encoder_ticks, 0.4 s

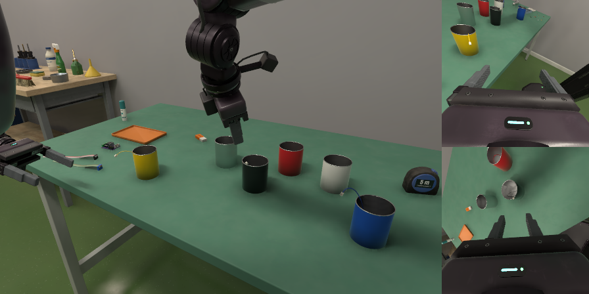R joints 70 83 -80 132 -72 -36 31, 427 -334 212, 46 -17 -87, -87 -26 -41, 45. L joints 66 46 -104 74 -27 56 -142, 467 107 103, -18 -91 -38, -98 14 14, 110. Torso joints 831. Camera -130 -308 421, 91 0 -41, -1 -100 -3
2848,2991,1140,3553,1227,1644,2403,45,2796,2575,861,2889,1737,2689,433,110,831

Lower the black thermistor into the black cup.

done
